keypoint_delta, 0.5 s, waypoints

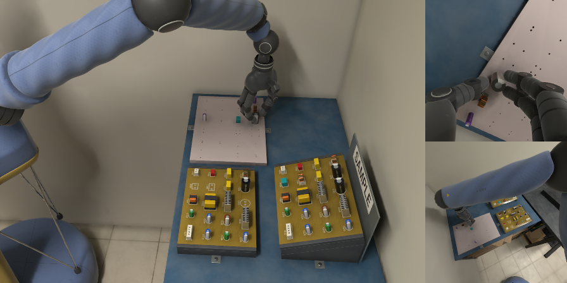R 153 888 1129, -3 100 -2, -89 -4 -45, 23, tips 0 -24 177, 15 22 178, -15 22 178. Base. Camera 928, 0 67 74, 100 0 0

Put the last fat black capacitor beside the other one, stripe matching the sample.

R500500500491500495509500504t500505499i500496499m500497499 B500500500
